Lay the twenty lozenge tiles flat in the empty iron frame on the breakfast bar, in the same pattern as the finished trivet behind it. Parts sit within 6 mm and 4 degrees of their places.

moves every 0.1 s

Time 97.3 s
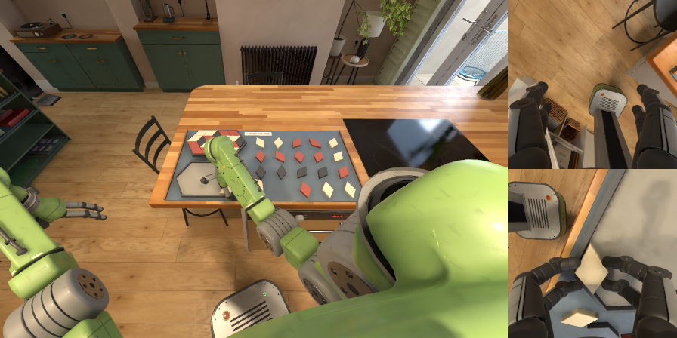C554 R471673350500600500452500588026t519478631i518520630m482520631r482478631e517630291 L363641297500600500575500567126t518574647i518426647m482426647r482574647e418602248 E475553

hold
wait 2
Rt500503499i500495499m500495499r500506498
R501498499t500499500i500499500m500499500r500501500
R501497499i500501500m500501500r500499500
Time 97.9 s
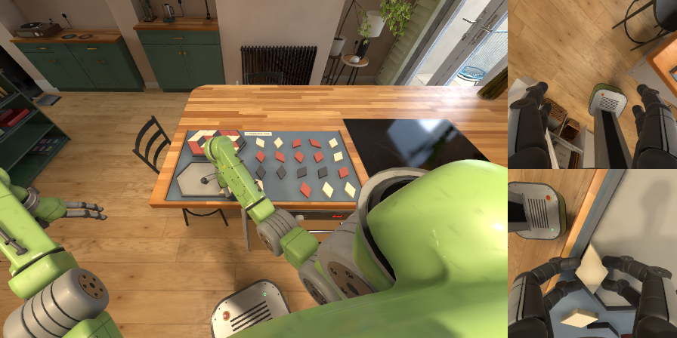C554 R471673350500600500452500588027t519478631i518520631m482520631r482478631e517630291 L363641297500600500575500567126t518574647i518426647m482426647r482574647e418602248 E475553

R501496499t500498500i500502500m500502500r500498500
R501491499t500497500i500503500m500503500r500497500
R502486500t500494500i500508500m500508500r500493500
R506486503500495500500t500492501i500509500m500509500r500492500
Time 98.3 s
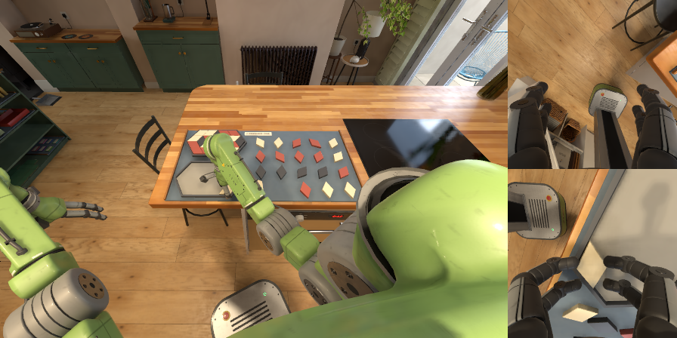C554 R472669350500600500452500588033t519474631i518524631m482524631r482475631e516628291 L363641297500600500575500567126t518574647i518426647m482426647r482574647e418602248 E475553

R511488506500490500500t500494501
R517491509500487500500t500497500
R520493512500484500500r500499499
R522495514500483500500
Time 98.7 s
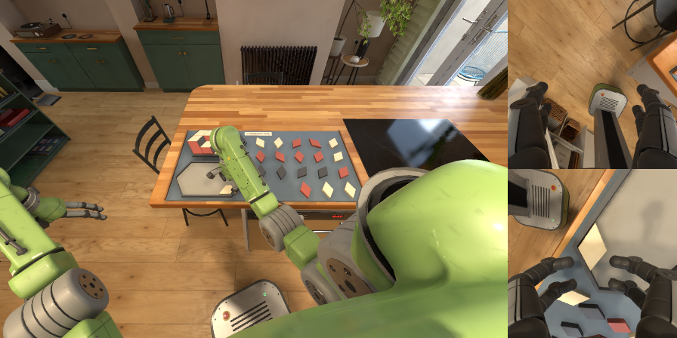C554 R478665354500600500436500577046t519468631i518531631m482531631r482469631e518625292 L363641297500600500575500567126t518574647i518426647m482426647r482574647e418602248 E475553

R522497514500483500500
R522498513500483500500
R522499513500483500500
R522499513501483500500
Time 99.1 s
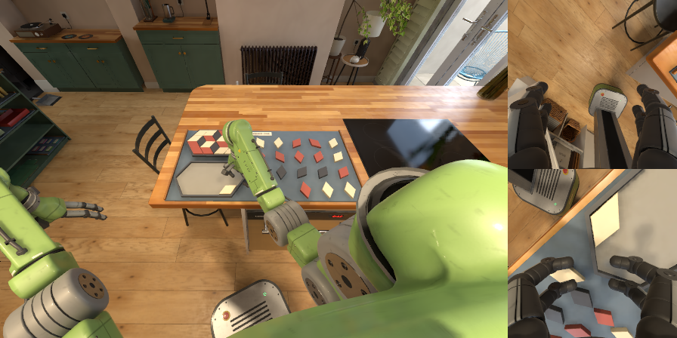C554 R487664360500600499418500558046t519468631i518531631m482531631r482469630e521623295 L363641297500600500575500567126t518574647i518426647m482426647r482574647e418602248 E475553

R522499514501483500500
R522500514500483499500
R521500513500483500500
R522501513500483500500e506492506 Le499501501
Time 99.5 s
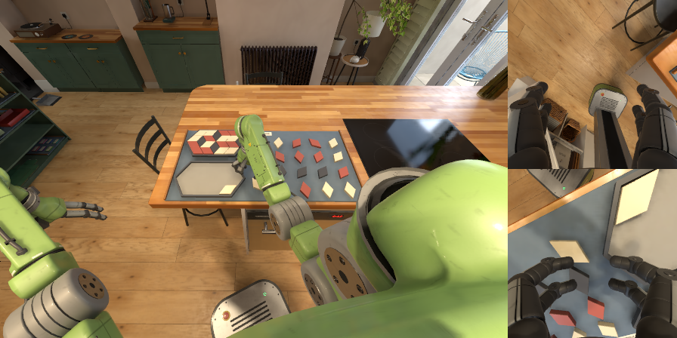C554 R496664367500600500406500534046t519468631i518531631m482531631r482469630e524621297 L363641297500600500575500567126t518574647i518426647m482426647r482574647e418602248 E475553

R522503513500483500500
R522508513501483500500
R521512513501483500500
R516512510501487500500
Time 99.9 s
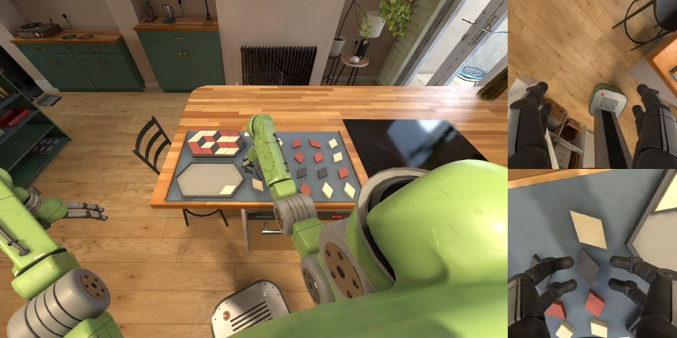C554 R505669373500600500400500509046t519468631i518531631m482531631r482469630e527621300 L363642297500600500575500567126t518574647i518426647m482426647r482574647e417603248 E475553

R510511506500491500500
R505507502500494499500
R502503500
hold
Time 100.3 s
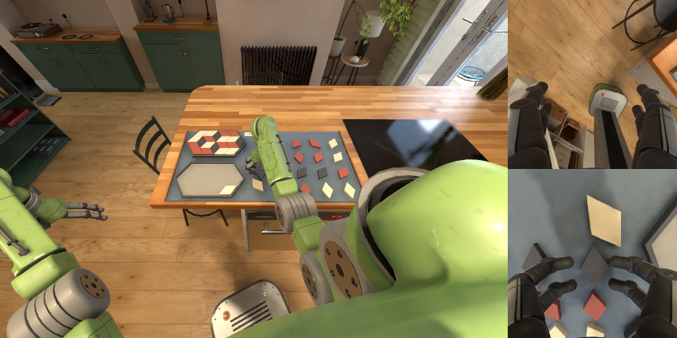C554 R508672375500600499400500499046t519468631i518531631m482531631r482469630e528621301 L363642297500600500575500567126t518574647i518426647m482426647r482574647e417603248 E475553

hold
hold
hold
R500508501500499500500t500504500i500495500m500495500r500505501
R499515503500497501500r500505501
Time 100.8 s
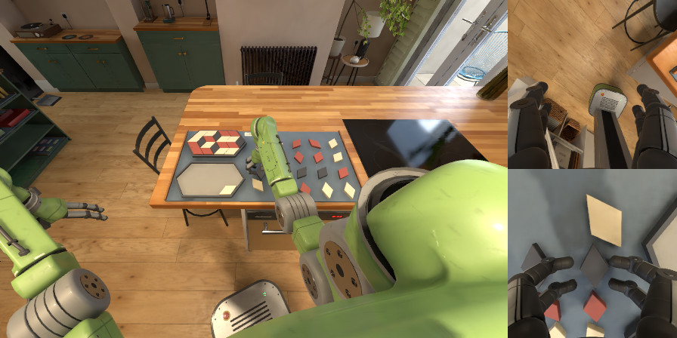C554 R507674375500600500400500499045t519469631i518530631m482530631r482470630e528622301 L363642297500600500575500567126t518574647i518426647m482426647r482574647e417603248 E475553

R499511503t500504500i500495500m500494500r500505500
Rt500505500i500495500m500494500r500506500
R501499499501500500500i500495500m500494500r500506500
Ri500495500m500494500r500505500
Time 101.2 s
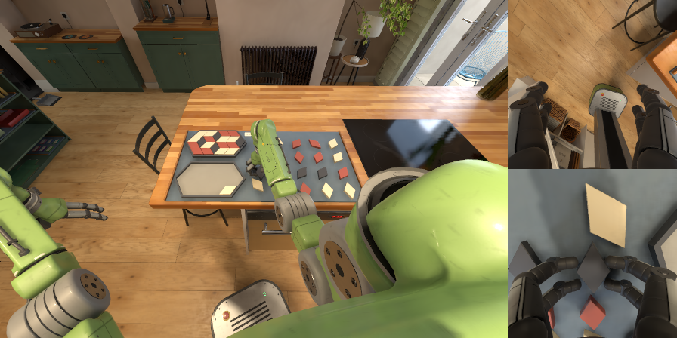C554 R507677376500600500400500497032t519475631i518524631m482523631r482477631e528623302 L363642297500600500575500567126t518574647i518426647m482426647r482574647e418603247 E475553

Rt500503500i500495500m500494500r500505500
Rt500503500i500495500m500494500r500506500
Rt500504500i500499500m500499500r500501500
Rt500500499i500497498m500497498r500503498
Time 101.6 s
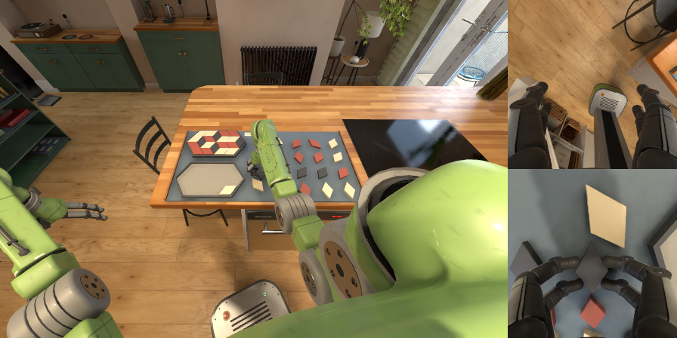C554 R507676376500600500400500497028t519478631i518521632m482520632r482479632e528623302 L363642297500600500575500567126t518574647i518426647m482426647r482574647e417603248 E475553

Rt500502498i500494497m500494496r500506496
Rt500504497i500491495m500490495r500509495
R501498499t500503498i500493497m500493496r500508496
R501495499
R501489499
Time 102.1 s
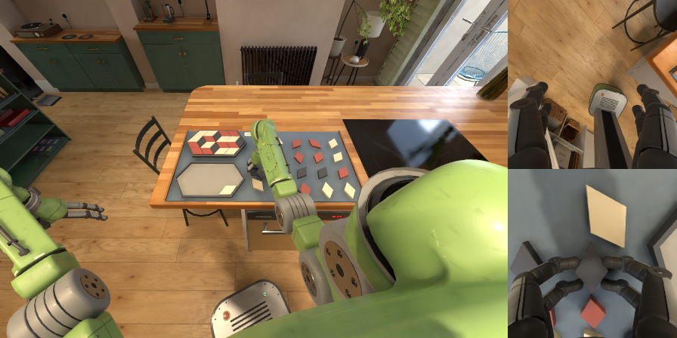C554 R507676376500600500400500497028t519477630i518521631m482519631r482479631e528623302 L363642297500600500575500567126t518574647i518426647m482426647r482574647e417603248 E475553

R499485498m500492497
R491482495500501500500
R481481492t500504498i500492496m500491496r500510496
R471484488500501500500t500505498i500491496r500511495
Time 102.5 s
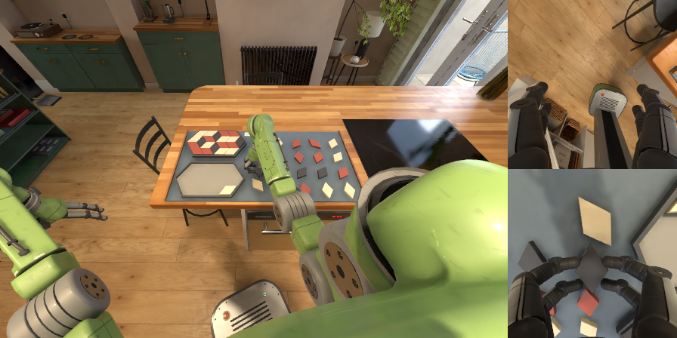C554 R503669374500600500400500498028t519477630i518521631m482519631r482479631e526620301 L363642297500600500575500567126t518574647i518426647m482426647r482574647e417603248 E475553

R463490485499502500500m500490495
R459496483500502500500
R461502484500502500500i500490496
R470504487
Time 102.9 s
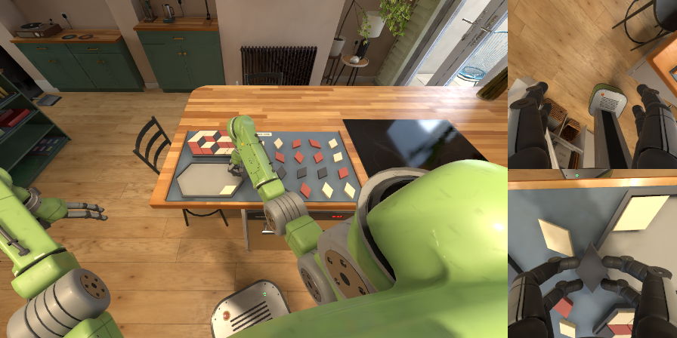C554 R486667368500600500400500500028t519477630i518521631m482519631r482479631e520620300 L363642297500600500575500567126t518574647i518426647m482426647r482574647e418603248 E475553

R482505491
R492503495
R498501498
hold
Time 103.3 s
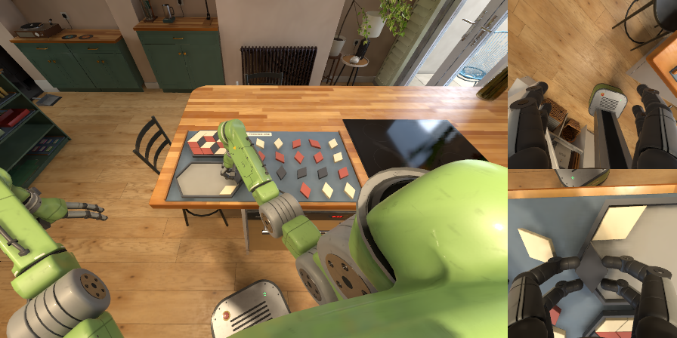C554 R481669365500600500400500501027t519477631i518521631m482519631r482479631e518621299 L363642297500600500575500567126t518574647i518426647m482426647r482574647e418603248 E475553

hold
hold
R499502500
R498505501
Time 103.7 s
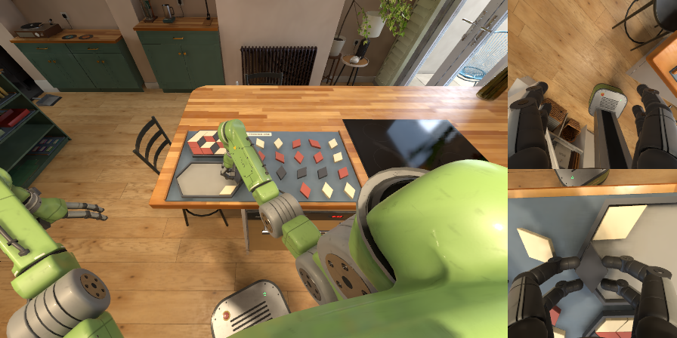C554 R480669366500600500400500501027t519477631i518521631m482519631r482479631e518621299 L363642297500600500575500567126t518574647i518426647m482426647r482574647e418603248 E475553

R500506501
R502506500
R503506499
R503507498
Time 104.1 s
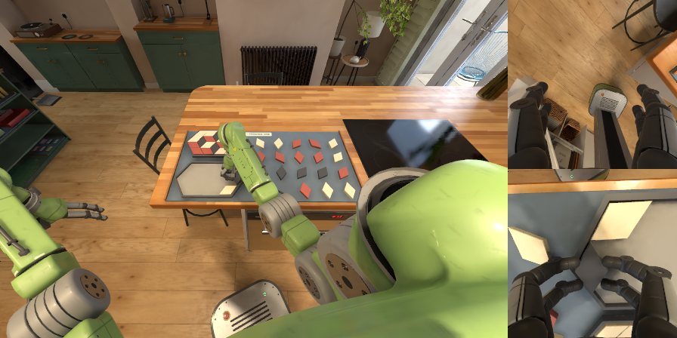C554 R480672366500600500400500501027t519477631i518521631m482519631r482479631e518622299 L363642297500600500575500567126t518574647i518426647m482426647r482574647e418603248 E475553

R502504499
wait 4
Rt500502499i500495498m500495498r500506498
R501498499t500501500i500499500m500499500r500501500
Rt500499500i500501500m500501500r500499500
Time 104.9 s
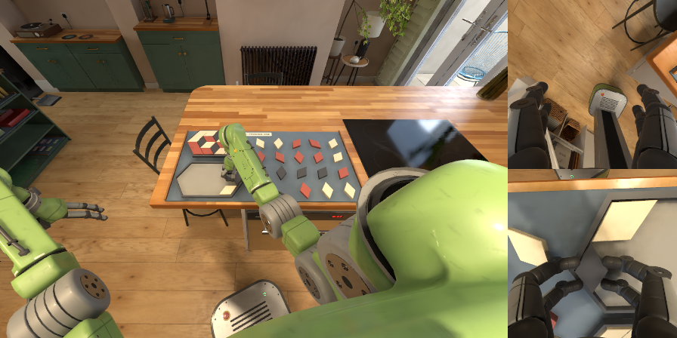C554 R481673366500600500400500501028t519477631i518521631m482519631r482479632e518623299 L363642297500600500575500567126t518574647i518426647m482426647r482574647e418603248 E475553

R501497499t500498500i500502500m500502500r500498500
R501491499t500497500i500503500m500503500r500497500
R503486499t500494500i500507500m500508500r500494500
R512485497t500493500i500509500m500511500r500492500
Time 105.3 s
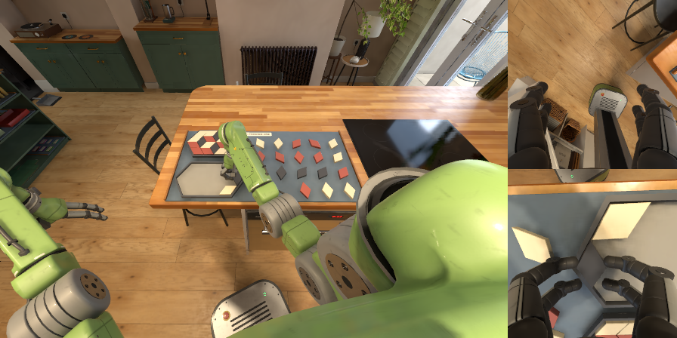C554 R481670366500600500400500501034t519474631i518524631m482522631r482476632e518622299 L363642297500600500575500567126t518574647i518426647m482426647r482574647e418603248 E475553

R524487494500499500500t500495500m500509499r500493499
R537490492500498500500
R546493491500498500500i500502499
R550496490500498500500
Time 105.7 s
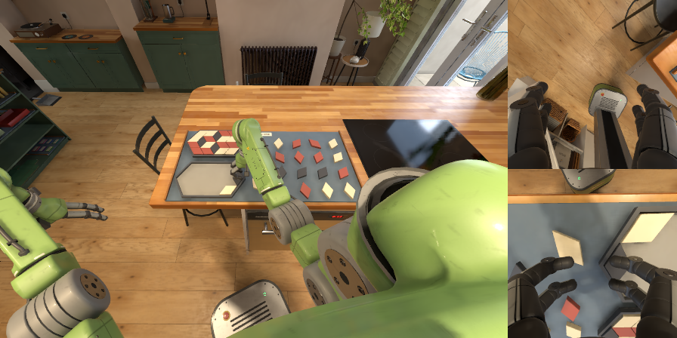C554 R495666363499600501400499499046t519469631i518531631m482531631r482469631e525622294 L363642297500600500575500567126t518574647i518426647m482426647r482574647e418603248 E475553

R551498489500498499500
R550499490499498499500
R550500490499498499500
R550500490499498499500
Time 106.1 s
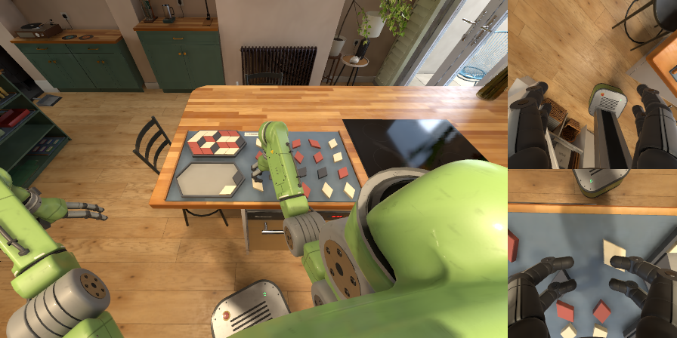C554 R516665359499600500400499496046t519469631i518531630m482531631r482469631e533622286 L363642297500600500575500567126t518574647i518426647m482426647r482574647e417603248 E475553

R550500489500498499500
R550502489500498499500
R551505490500498499500
R551509490500498499500
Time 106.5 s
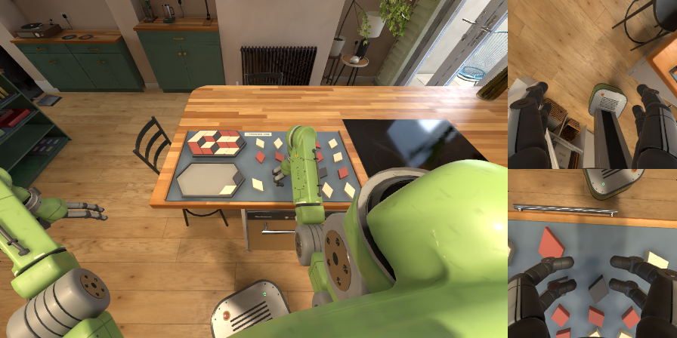C554 R538666355499600500400499492046t519469631i518531630m482531631r482469631e539623280 L363642297500600500575500567126t518574647i518426647m482426647r482574647e417603248 E475553

R548512490500498499500
R536513492
R524512495499499499500
R512508497
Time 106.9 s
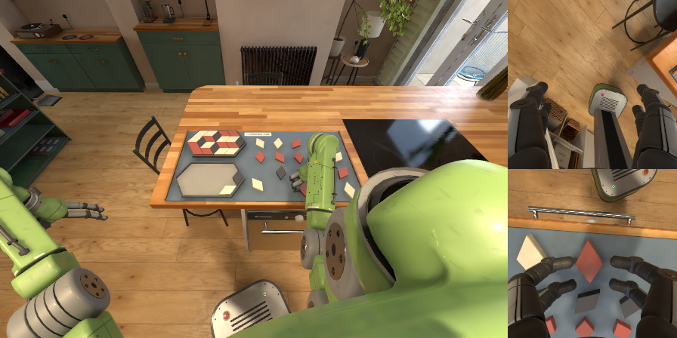C554 R554671352500600500400500490046t519469631i518531630m482531631r482469631e541625278 L363642297500600500575500567126t518574647i518426647m482426647r482574647e417603248 E475553

R504503498
R501500499501500500500
hold
hold
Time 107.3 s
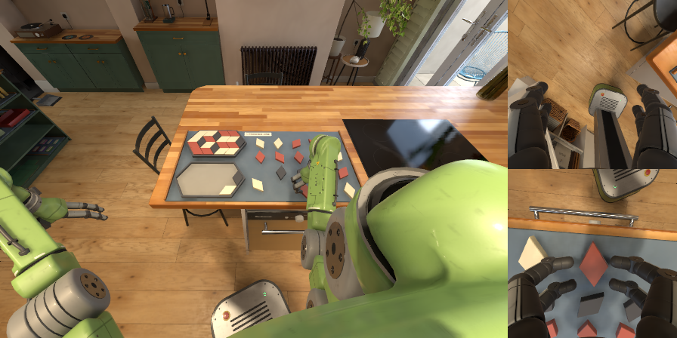C554 R555672352500600500401500490046t519469631i518531630m482531631r482469631e542625277 L363642297500600500575500567126t518574647i518426647m482426647r482574647e417603248 E475553

R501508500t500502500i500497500m500497500r500503500
R500515500500499500500t500504500i500495500m500495500r500505500
R500511500r500505500
R500504499t500505500i500495500m500495500r500505500
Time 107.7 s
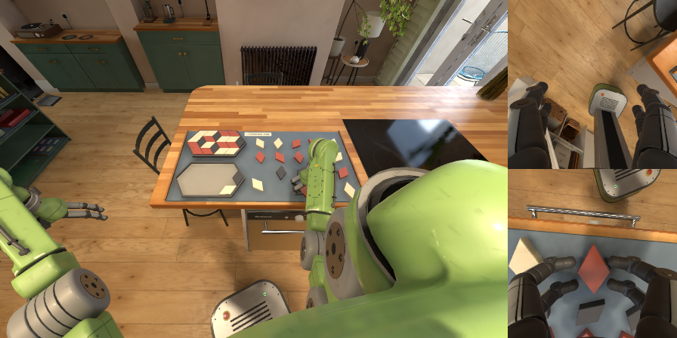C554 R555677352500600500401500489040t519472631i518527630m482528630r482473631e542627277 L363642297500600500575500567126t518574647i518426647m482426647r482574647e417603248 E475553

R500500499t500504500i500495500m500495500r500505500
Ri500495500m500495500r500505500
Rt500502500i500495500m500495500r500505500
Rt500503500i500495500m500495500r500505500
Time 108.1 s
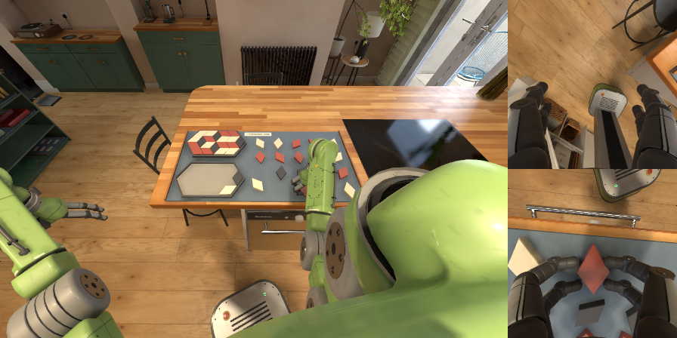C554 R555677352500600500401500489030t519476631i518522630m482522631r482478631e542627277 L363642297500600500575500567126t518574647i518426647m482426647r482574647e417603248 E475553

Rt500503500i500495500m500495500r500505500
Rt500504500i500501500m500501500r500501500
Rt500504500i500501500m500501500
R501500499t500499500i500498499m500498499r500502499
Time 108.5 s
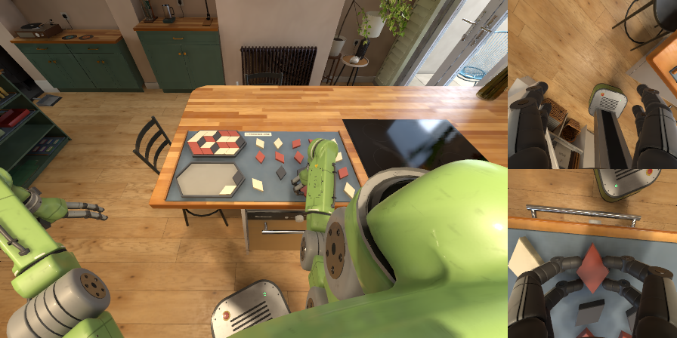C554 R555677352500600500401500489026t519480631i518522631m482522631r482479631e542627277 L363642297500600500575500567126t518574647i518426647m482426647r482574647e417603248 E475553

R501498499t500500499i500494498m500494498r500505498
R501495499t500502498i500491497m500491497r500507497
R500490499i500493497
R498485499m500493497
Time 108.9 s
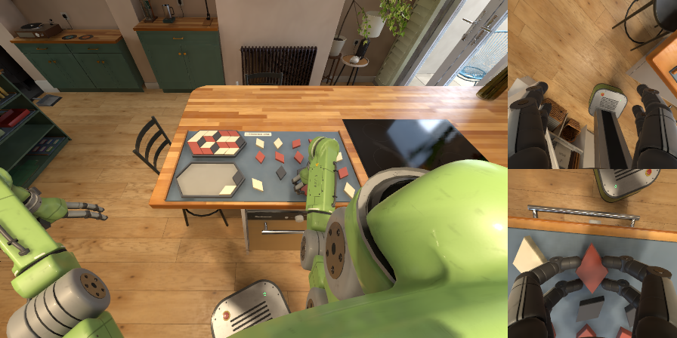C554 R555674352500600500401500489026t519478631i518520631m482520631r482478632e542626277 L363642297500600500575500567126t518574647i518426647m482426647r482574647e417603248 E475553

R490482500500496500500
R478481502500492500500
R465484504500488500500t500504498i500493497m500492497r500509496
R456488504500486500500i500492496m500491496r500510495
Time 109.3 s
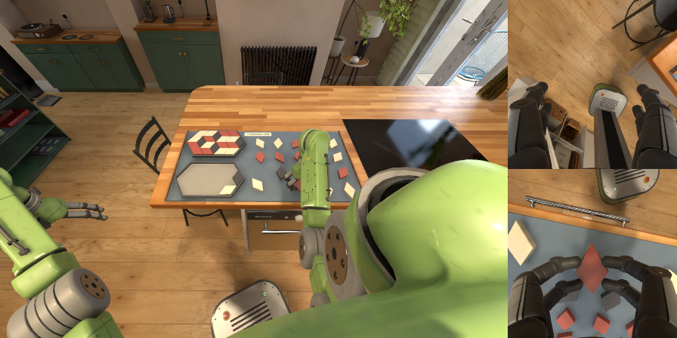C554 R543667353500600500403500476026t519479631i518520631m482520631r482478632e540623278 L363642297500600500575500567126t518574647i518426647m482426647r482574647e417603248 E475553

R452492504500485500500t500505498i500491496r500511495
R451495505500485501500
R452498505500485501500
R452499505500485501500
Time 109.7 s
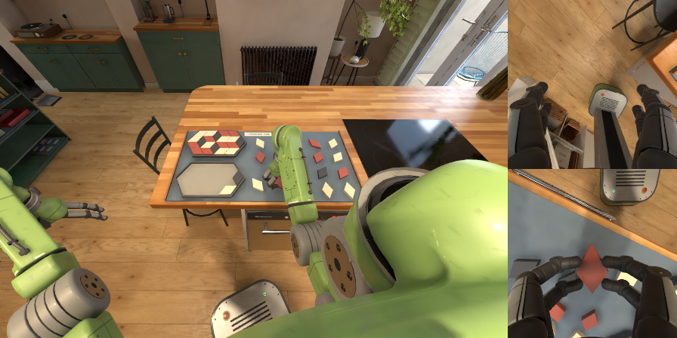C554 R522665356501600500411501454026t519479631i518520631m482520631r482478632e536622281 L363642297500600500575500567126t518574647i518426647m482426647r482574647e417603248 E475553

R452499505500485501500
R452499504500485501500
R452499504500485501500
R452499505500485501500
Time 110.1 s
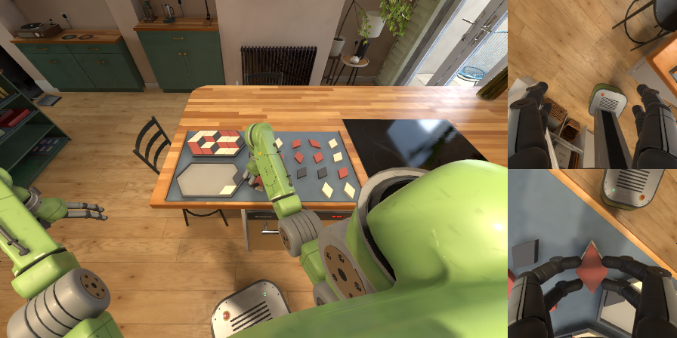C554 R501665358501600499424500435026t519479631i518520631m482520631r482478632e529621287 L363642297500600500575500567126t518574647i518426647m482426647r482574647e417603248 E475553

R452500505500486501500
R453501505501486501500
R453503505501485501500
R455505505501485501500
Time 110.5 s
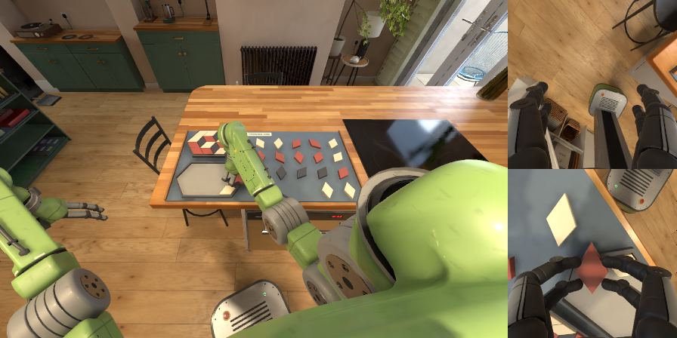C554 R480667360501600500440500420026t519479631i518520631m482520631r482478632e520619294 L363642297500600500575500567126t518574647i518426647m482426647r482574647e418603248 E475553

R465505503500488501500
R478505502500492501500
R490503501501495501500
R498501500
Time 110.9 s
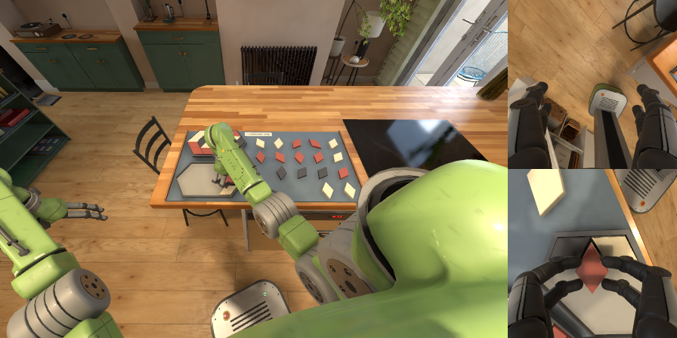C554 R471669361501600500449500414026t519479631i518520631m482520631r482478632e514618298 L363642297500600500575500567126t518574647i518426647m482426647r482574647e418603247 E475553

hold
hold
hold
hold
